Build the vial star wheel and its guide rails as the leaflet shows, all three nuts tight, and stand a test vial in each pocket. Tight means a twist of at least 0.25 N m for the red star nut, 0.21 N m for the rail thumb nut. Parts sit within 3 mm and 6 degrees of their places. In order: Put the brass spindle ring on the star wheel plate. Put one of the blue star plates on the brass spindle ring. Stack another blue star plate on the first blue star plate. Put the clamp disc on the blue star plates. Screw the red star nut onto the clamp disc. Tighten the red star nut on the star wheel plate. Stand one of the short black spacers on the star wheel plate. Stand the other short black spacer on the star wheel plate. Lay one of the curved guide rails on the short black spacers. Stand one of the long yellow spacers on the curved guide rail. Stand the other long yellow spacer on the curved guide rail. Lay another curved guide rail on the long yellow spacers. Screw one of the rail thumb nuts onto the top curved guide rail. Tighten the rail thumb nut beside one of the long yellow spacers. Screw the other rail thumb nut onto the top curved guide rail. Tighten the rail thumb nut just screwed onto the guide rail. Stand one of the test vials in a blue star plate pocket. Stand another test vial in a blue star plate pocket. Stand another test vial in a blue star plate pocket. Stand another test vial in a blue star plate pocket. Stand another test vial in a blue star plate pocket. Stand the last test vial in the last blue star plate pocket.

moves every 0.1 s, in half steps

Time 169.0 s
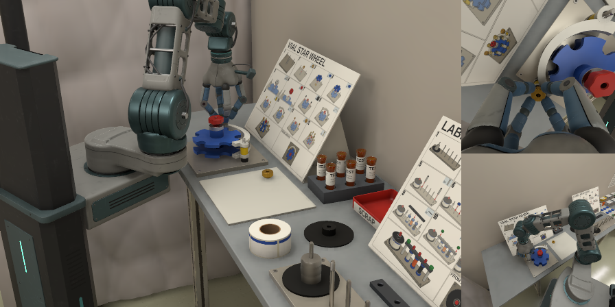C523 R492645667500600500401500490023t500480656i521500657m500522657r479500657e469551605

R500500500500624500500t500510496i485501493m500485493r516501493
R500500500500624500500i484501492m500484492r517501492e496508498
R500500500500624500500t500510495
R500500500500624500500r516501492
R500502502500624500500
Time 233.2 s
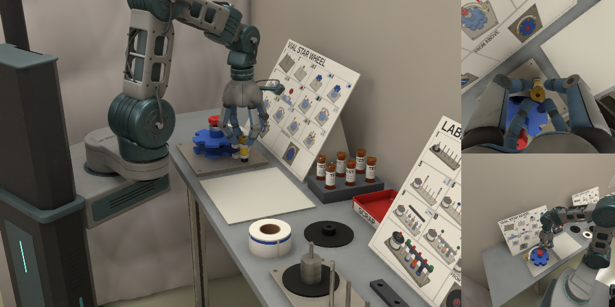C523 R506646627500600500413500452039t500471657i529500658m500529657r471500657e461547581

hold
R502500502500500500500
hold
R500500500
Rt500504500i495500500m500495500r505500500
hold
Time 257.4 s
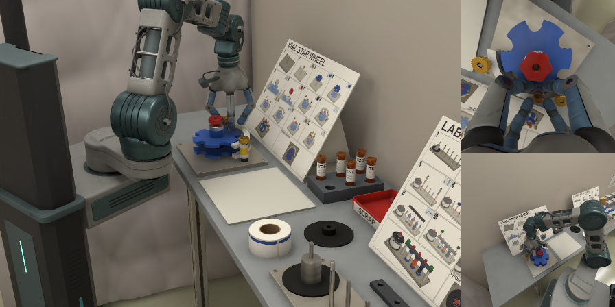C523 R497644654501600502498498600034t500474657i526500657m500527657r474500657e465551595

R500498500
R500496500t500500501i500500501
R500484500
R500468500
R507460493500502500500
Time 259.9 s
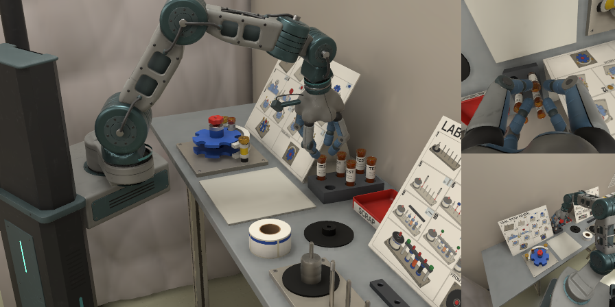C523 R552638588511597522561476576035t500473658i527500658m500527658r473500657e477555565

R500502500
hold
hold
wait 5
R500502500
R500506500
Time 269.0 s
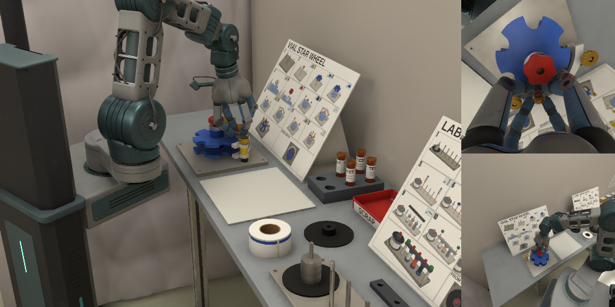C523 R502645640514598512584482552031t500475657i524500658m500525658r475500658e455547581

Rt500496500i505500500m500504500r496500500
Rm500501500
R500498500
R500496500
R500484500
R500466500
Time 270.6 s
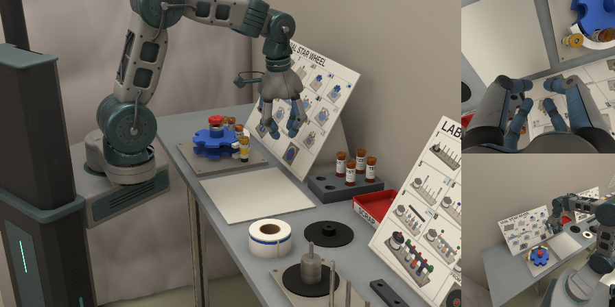C523 R530633606507600507568490572036t500473658i527500658m500527658r473500658e464549573

R590504409492478505500
R597508416492478505500
R604512428492478505500
R611516439492478503500
R601520458494484503500
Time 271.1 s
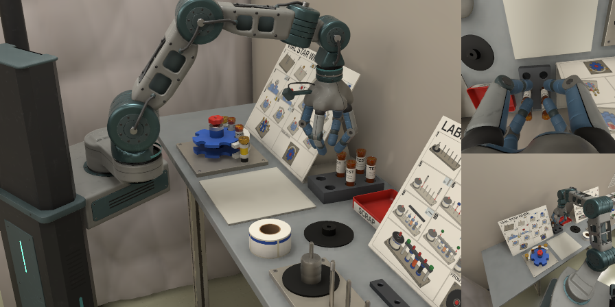C523 R557635582500600502551499586036t500473658i527500658m500527658r473500658e487558572

R574518477496492500500
R541514490
R516510500
R504508504
hold
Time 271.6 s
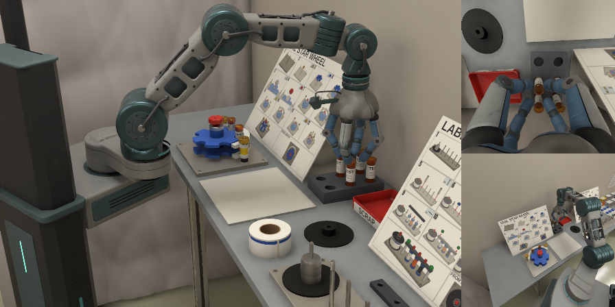C523 R568639579500600500548500588036t500473658i527500658m500527658r473500658e497564573

hold
R500500502
hold
hold
R500502502
R500506502
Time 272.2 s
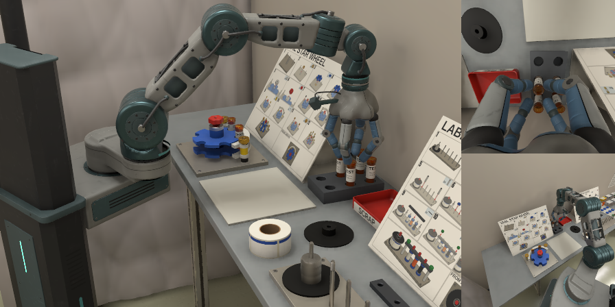C523 R568639579500600500548500588036t500473658i527500658m500527658r473500658e497563573

R500510504
R500510502
R498510500e500510496
R498512500
R500512500
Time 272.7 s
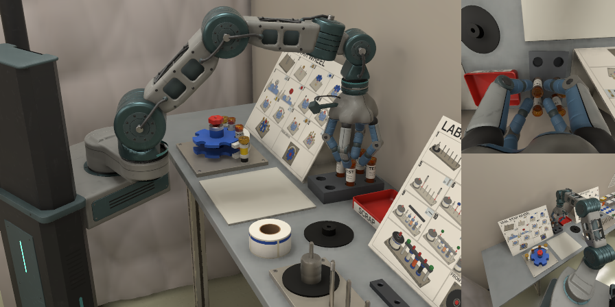C523 R568642579500600500548500588036t500473658i527500658m500527658r473500658e497565573

R502512500
R500512500
R498512500
R500510500
R500508500
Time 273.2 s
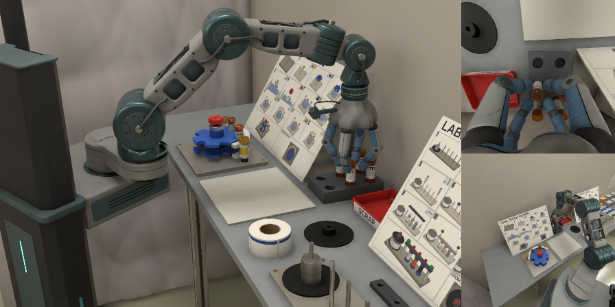C523 R568645579500600500548500588036t500473658i527500658m500527658r473500658e497566573

hold
hold
hold
Rt500509500i491500500m500491500r509500500
Rt500512500i487500500m500488500r513500500
Rt500511500m500488500
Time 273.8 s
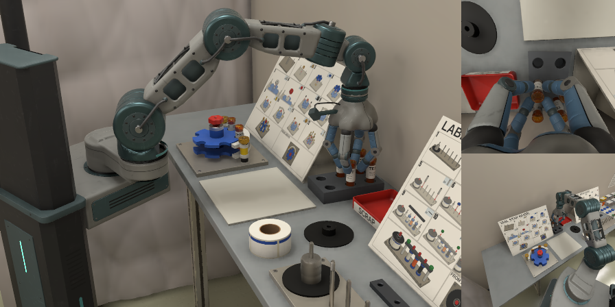C523 R568646579500600500548500588023t500480658i521500658m500521658r479500658e497566573

Rt500504498i494500497m500494497r506500497
Rt500506496i490500494m500489494r510500494
Rt500510494i485500491m500484491r516500491
R500494500m500485492r515500492
R500472500t500509495
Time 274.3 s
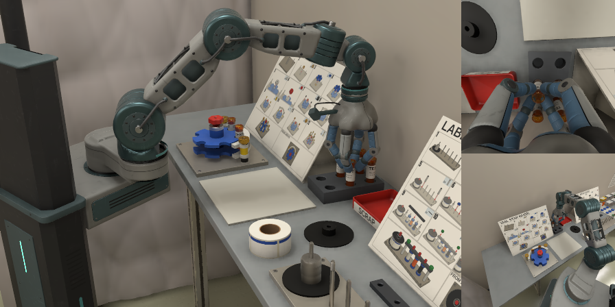C523 R568645579500600500548500588018t500482657i518500657m500519657r481500657e497566573

R498446502
R489422507
R476412518
R453420535
R433438553
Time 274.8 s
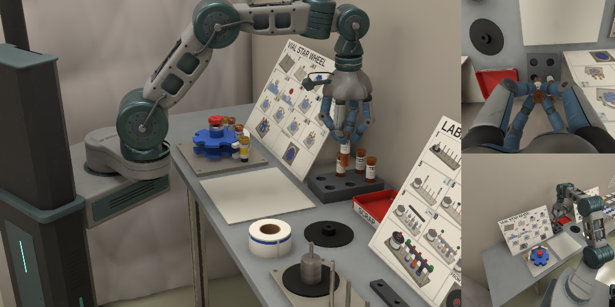C523 R563627583500600500548500588018t500482657i518500657m500519657r481500657e491559575

R418456568
R411470579
R410482589e437476512
R415488595
R417492596
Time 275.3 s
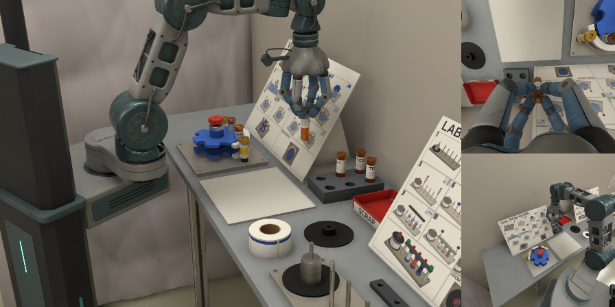C523 R543620601501600499548500588018t500482657i518500657m500519657r481500657e473550578

R421494600
R421496602
R421496602
R419498602
R417502600
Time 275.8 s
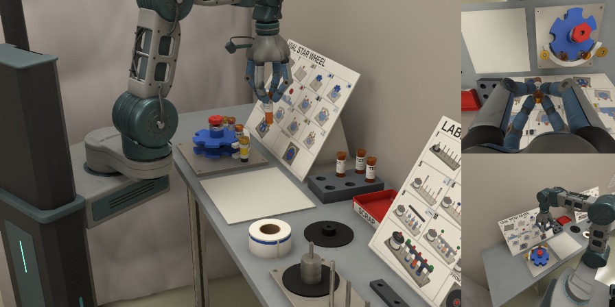C523 R520618629501600499548500588018t500482657i518500657m500519657r482500657e465547583

R413504595
R408506589
R401510580e486504519
R398518570e484506520
R397528558
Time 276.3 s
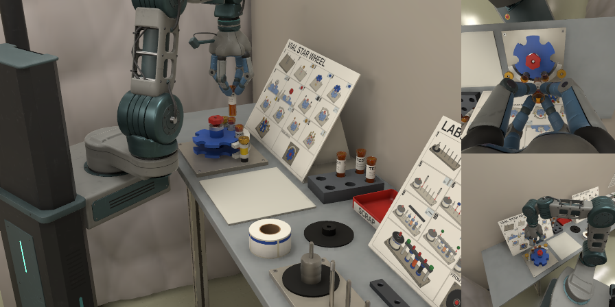C523 R499620650501600499548500588018t500482657i518500657m500519657r482500657e462547589

R410536547t500508497m500485492
R439538530
R467534513
R488526505
R498518502
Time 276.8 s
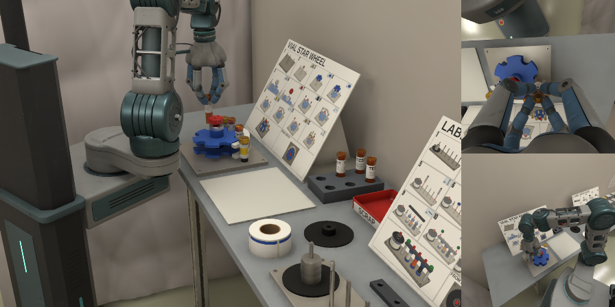C523 R482629658500600499548500588018t500482657i518500657m500519657r481500657e460547592

R500508500
R500504500
hold
hold
hold
R500502500
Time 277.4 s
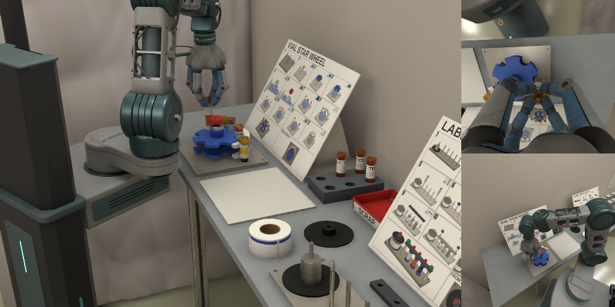C523 R482630659500600500548500588018t500482657i518500657m500519657r481500657e460547592

R500506500
R500518500
R500530498
R500542498
R500546500502500500500
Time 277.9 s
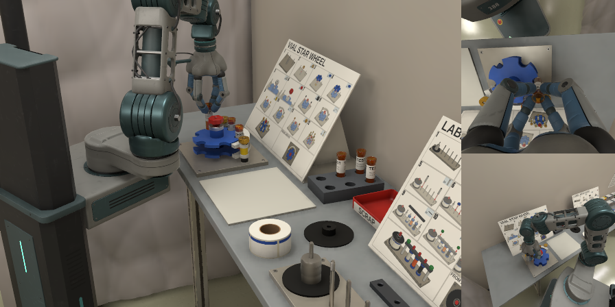C523 R482636658500600500548500588018t500482657i518500657m500519657r481500657e461548594

R500540498
R502530496
R502520496
R502514496
R502510498
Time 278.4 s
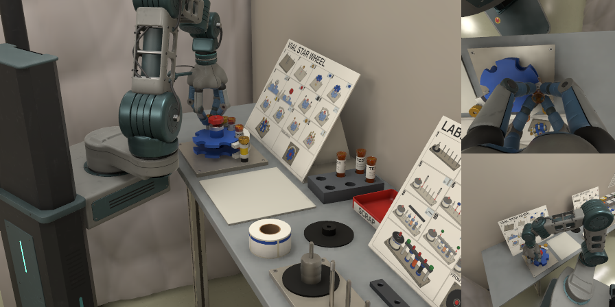C523 R482643658500600500548500588018t500482657i518500657m500519657r481500657e461548595

R500506500
R500504500
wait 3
Rt500504498i493500497m500493497r507500497
Rt500499500i501500500m500499500r501500500
Rt500498500i502500500m500502500r498500500
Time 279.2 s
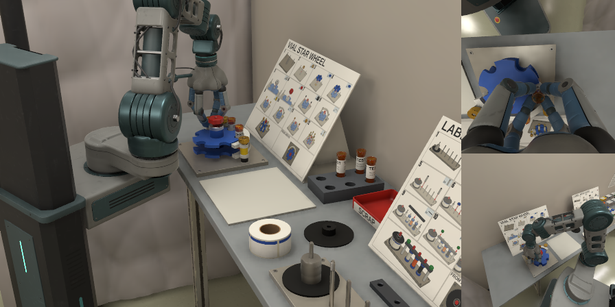C523 R482644658500600501548499588020t500481657i520500658m500520658r481500658e461548595

Rt500496500i504500500m500504500r496500500
Rt500493500i507500500m500507500r493500500
Rt500493500m500507500r493500500
Rt500496500m500504500r495500500
Rr498500500
R500498500
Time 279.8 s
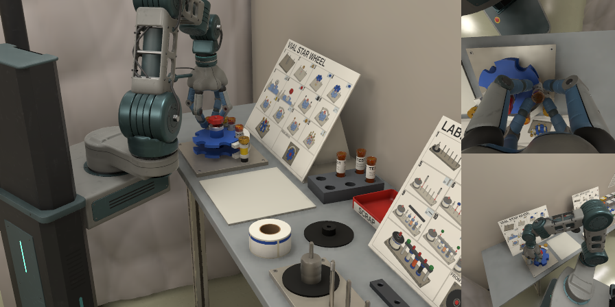C523 R482644658500600501548499588035t500473657i527500658m500527658r473500658e461548595

R500496500
R500484500
R500466500
R506448495
R517436488
